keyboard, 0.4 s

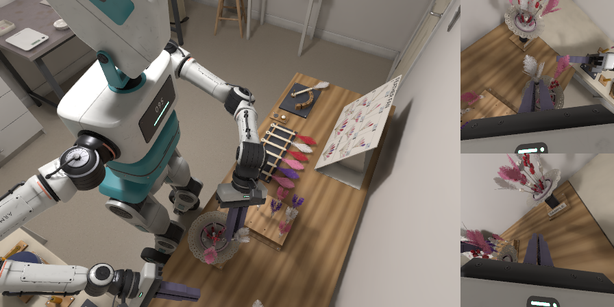R -107 870 128, 87 50 -6, -46 75 -48, 4. L -1 787 269, -18 85 -49, -91 -34 -25, 11. Base. Camera 1006, -1 82 58, 100 1 0

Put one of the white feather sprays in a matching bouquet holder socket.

R> z3 L> a2 f4 w1 x3
